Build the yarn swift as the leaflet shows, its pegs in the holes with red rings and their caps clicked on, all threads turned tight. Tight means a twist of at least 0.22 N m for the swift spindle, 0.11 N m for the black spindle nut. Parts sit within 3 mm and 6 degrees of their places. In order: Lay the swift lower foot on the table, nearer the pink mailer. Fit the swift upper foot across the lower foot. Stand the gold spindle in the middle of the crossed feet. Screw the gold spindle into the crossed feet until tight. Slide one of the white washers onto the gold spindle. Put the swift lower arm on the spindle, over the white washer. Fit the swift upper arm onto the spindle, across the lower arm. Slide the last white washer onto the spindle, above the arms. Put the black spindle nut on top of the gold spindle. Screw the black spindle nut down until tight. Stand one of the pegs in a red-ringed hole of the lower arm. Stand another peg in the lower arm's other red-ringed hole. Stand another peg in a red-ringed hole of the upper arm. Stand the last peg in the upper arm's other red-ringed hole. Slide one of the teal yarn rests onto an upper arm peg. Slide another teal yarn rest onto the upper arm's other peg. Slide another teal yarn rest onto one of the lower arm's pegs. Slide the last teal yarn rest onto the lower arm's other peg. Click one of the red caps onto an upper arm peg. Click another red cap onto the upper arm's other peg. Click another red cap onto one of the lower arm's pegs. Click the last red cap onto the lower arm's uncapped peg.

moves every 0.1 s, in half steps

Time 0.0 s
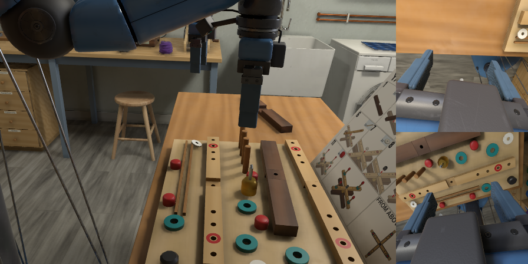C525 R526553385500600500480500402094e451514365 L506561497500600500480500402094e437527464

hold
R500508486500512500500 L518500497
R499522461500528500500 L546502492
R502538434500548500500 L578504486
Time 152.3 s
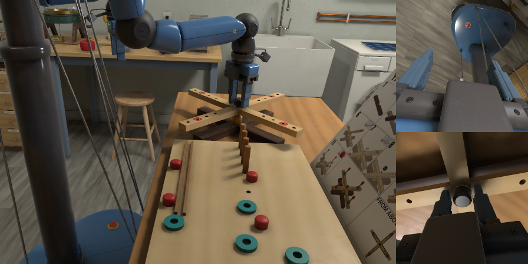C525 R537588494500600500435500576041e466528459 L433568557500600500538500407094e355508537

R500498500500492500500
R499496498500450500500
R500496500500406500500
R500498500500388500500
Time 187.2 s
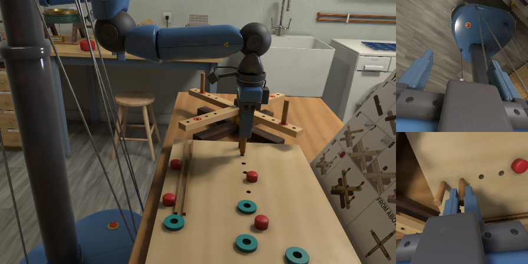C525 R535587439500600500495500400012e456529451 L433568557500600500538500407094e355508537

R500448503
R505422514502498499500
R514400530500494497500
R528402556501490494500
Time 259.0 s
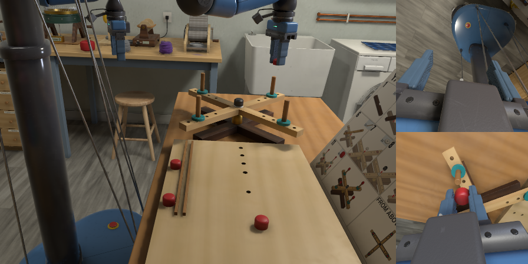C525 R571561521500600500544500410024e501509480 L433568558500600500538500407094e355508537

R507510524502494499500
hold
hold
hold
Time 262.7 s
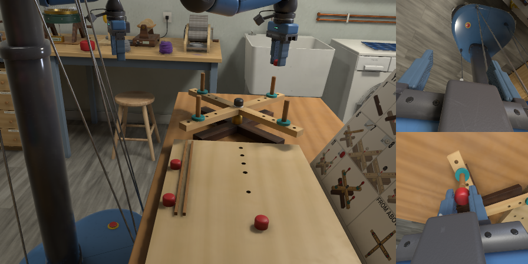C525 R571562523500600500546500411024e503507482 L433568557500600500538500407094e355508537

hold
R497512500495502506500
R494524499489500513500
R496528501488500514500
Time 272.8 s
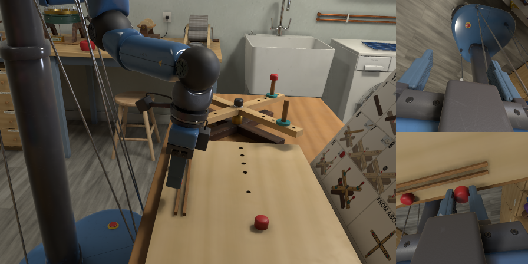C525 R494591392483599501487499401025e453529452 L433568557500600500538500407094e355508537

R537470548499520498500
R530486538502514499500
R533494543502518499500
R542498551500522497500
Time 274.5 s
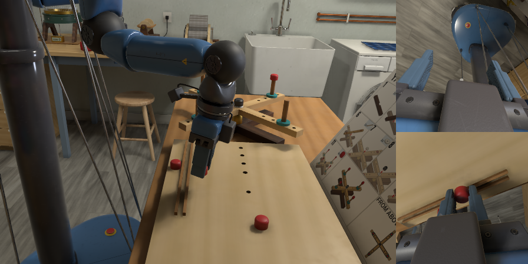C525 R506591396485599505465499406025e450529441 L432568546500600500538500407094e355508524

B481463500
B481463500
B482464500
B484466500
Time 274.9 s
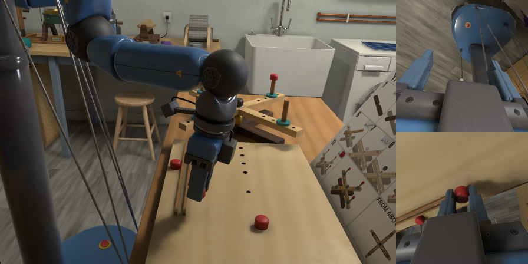C525 R504591377485599505465500406025e449529422 L430568527500600500538500407094e353508506

B486469500
B488475500
B490481500
B493488500
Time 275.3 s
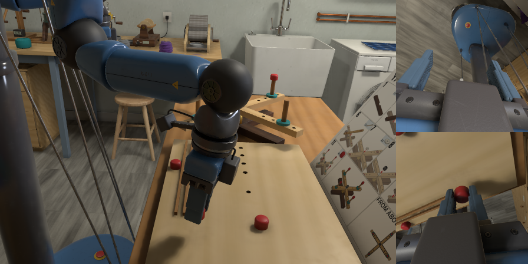C525 R504591365485599505465500406025e448529409 L430568514500600500538500407094e352508493

B497495500
hold
hold
hold
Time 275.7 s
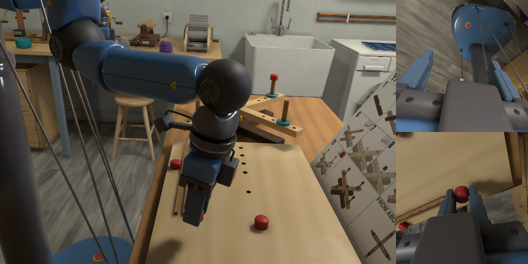C525 R503591363485599505465499406025e448529408 L429568513500600500538500407094e352508492

hold
hold
hold
hold
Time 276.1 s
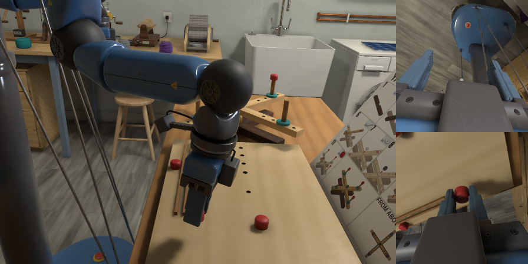C525 R503591363485599505465499406025e448529408 L429568512500600500538500407094e352508492

hold
hold
R505490528500508500500
R510480559500516500500
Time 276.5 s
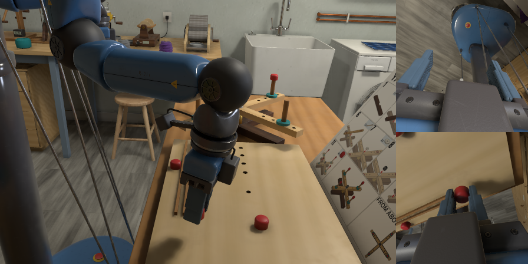C525 R504590366485599505462499407025e447529408 L429568512500600500538500407094e352508492

R516470587499522498500
R518464608500526497500
R518460618502530499500
R516460619503532498500
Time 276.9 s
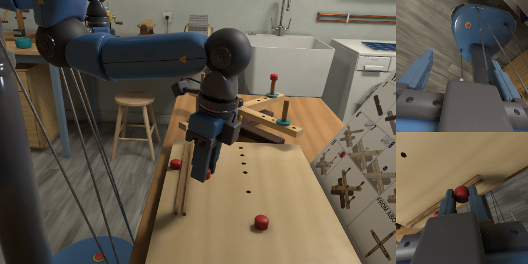C525 R507584384487599506448498415025e439528410 L429568512500600500538500407094e352508492

R515460620503532498500
R515460620504530499500
R512458619503530500500
R507458620503532500500
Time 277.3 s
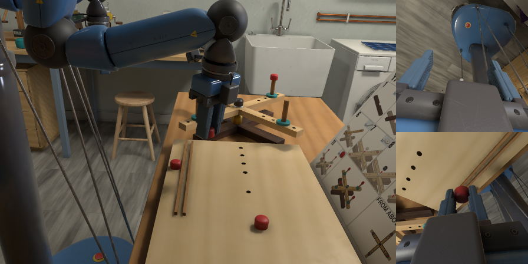C525 R510573414490599509427499431025e437528407 L429568512500600500538500407094e352508492

R502460616504532499500
R500464606504528499500
R498472580504520502500
R498480556504514502500
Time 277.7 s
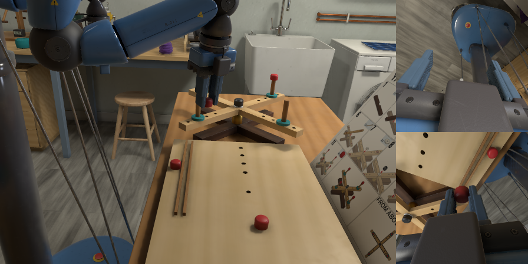C525 R509566435493599512416500446025e441528404 L429568512500600500538500407094e352508492

R497482551503514500500
R494480561503518500500
R491478583503522500500
R489478599503524500500
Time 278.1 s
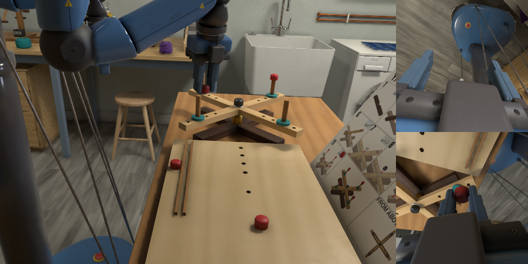C525 R508561450494599515408500460025e445529405 L429568512500600500538500407094e352508492

R491494580501520502500
R496510552501514502500
R499510526503508500500
hold
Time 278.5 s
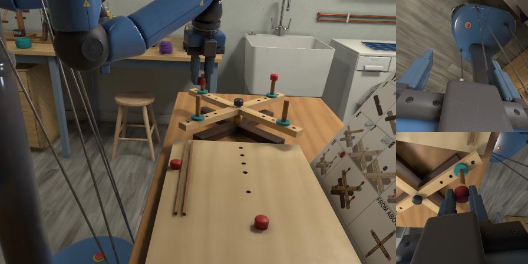C525 R506562463495599516405500470025e449529407 L429568513500600500538500407094e352508492

hold
hold
R496512508505500494500
R494524516511500487500
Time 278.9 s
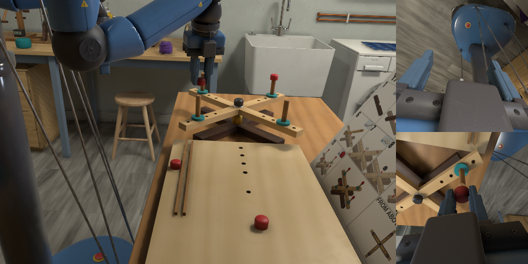C525 R506563464497598518404502471025e448529406 L429568512500600500538500407094e352508491

R494526516511500485500
R495524513512500486500
R495524506510500490500
R498520501507500493500
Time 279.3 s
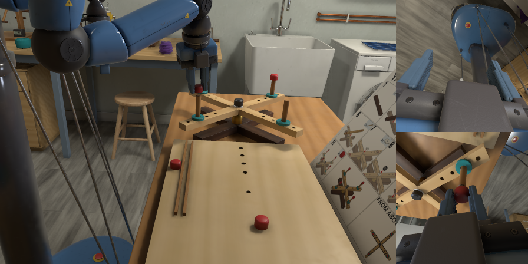C525 R505569467506596526405514471025e442528400 L429568512500600500538500407094e352508492

R500514500504500495500
R501508502
R502504503498500501500
R505502504496500505500
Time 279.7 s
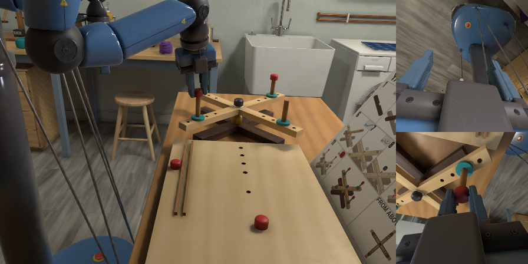C525 R505571467508596527405516472025e441528399 L429568512500600500538500407094e352508492

R504502502489500513500
R501504502484500519500
R500506500486500518500
R499506498491500511500
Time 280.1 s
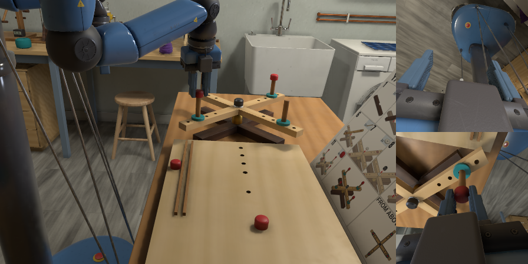C525 R505572467497598518404502471025e448529405 L429568512500600500538500407094e352508492

R499504498496500505500
R499500498498500501500
hold
hold
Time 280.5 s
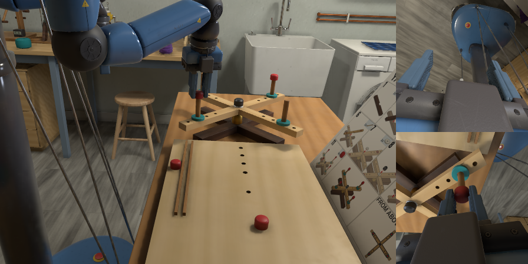C525 R505572467495599516404500471025e449529406 L429568512500600500538500407094e352508492

hold
R500512503
R498524501
R500528500
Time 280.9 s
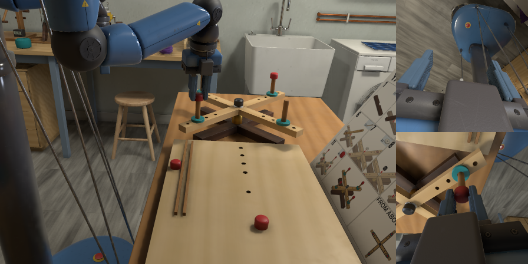C525 R505575467495599516404500471025e448529406 L429568512500600500538500407094e352508492

R500528500
R497528500
R499532498
R500532500
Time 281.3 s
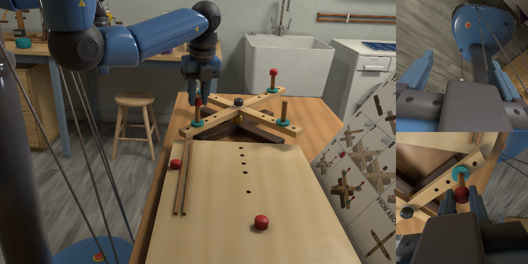C525 R505578467496598517404501471026e448529406 L429568512500600500538500407094e352507492

hold
hold
hold
R500528500
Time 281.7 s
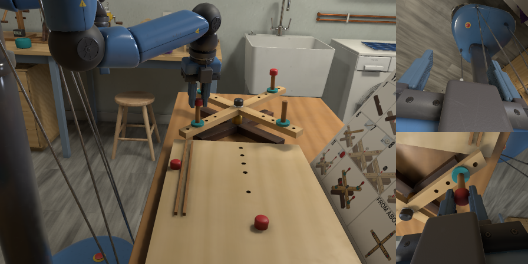C525 R505579468495598517404500471025e448529406 L429568512500600500538500407094e352507492

R500536500
R499532498
hold
hold
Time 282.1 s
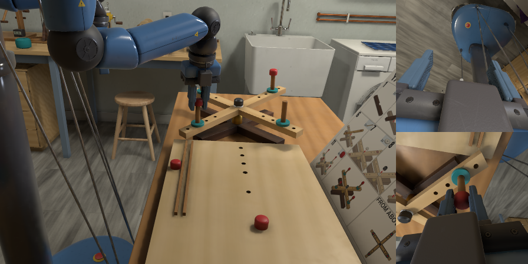C525 R505581468496598517404501471025e448529406 L429568512500600500538500407094e352508492

R500528500
R500532500
hold
R500530500
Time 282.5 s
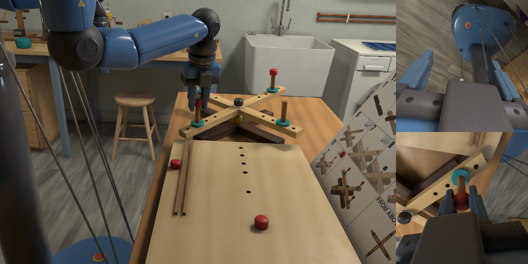C525 R505582468496598517404501471025e448529406 L429568512500600500538500407094e352507492

hold
hold
R500518497
R500510497
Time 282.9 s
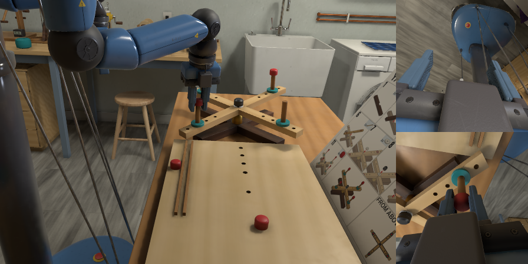C525 R505582468496598517404501471025e448529406 L429568512500600500538500407094e352508492

R500504497
R500498497
R499494496
R498488497
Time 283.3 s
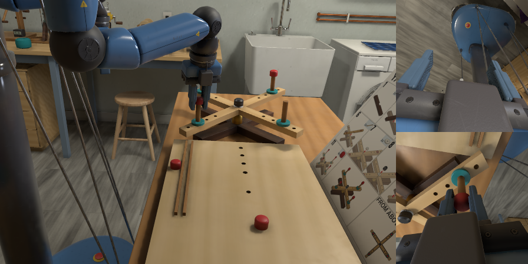C525 R505581468495598517404500471025e448529406 L429568512500600500538500407094e352508492

R499484498
R499484498
R500490500
R501498502500500500510
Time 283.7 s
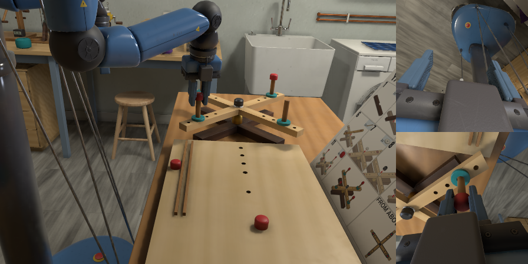C525 R505578467495599516404500471025e448529406 L429568512500600500538500407094e352508492

R503500500500500500503
hold
hold
R500500500500500500517
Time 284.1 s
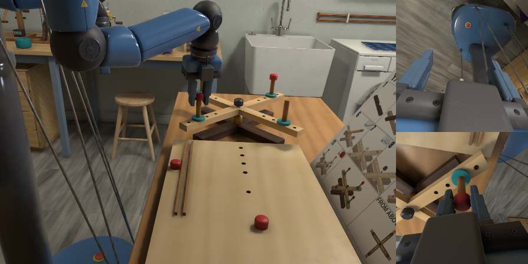C525 R505578467495599516404500471029e448529406 L429568512500600500538500407094e352508492

hold
hold
hold
hold
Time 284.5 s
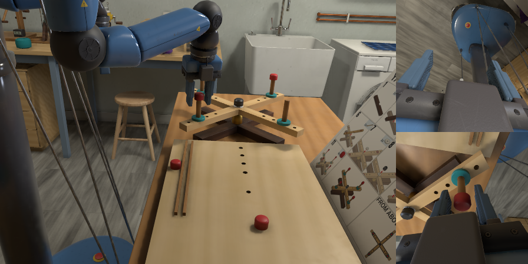C525 R505578467495599516404500471042e448529406 L429568512500600500538500407094e352508492

hold
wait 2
R500474500
R500452497500498500500
R506458484499494498500
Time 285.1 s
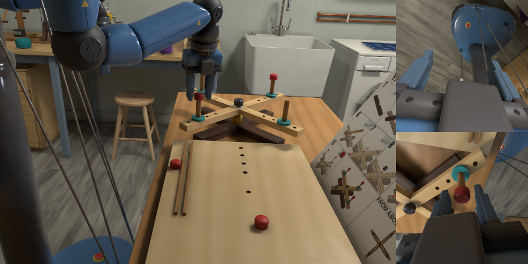C525 R505572467495599516405500470042e449529406 L429568512500600500538500407094e352508492

R510474463499490498500
R519494430498484497500
R527512404497476495500
R530522390494472495500
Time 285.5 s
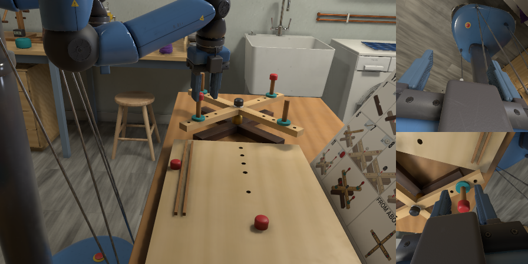C525 R510570453496599514409502458042e445529404 L429568512500600500538500407094e352508491

R532524386494470495506
R533526385494470495500
R534528387494470495500
R533528385494470495500
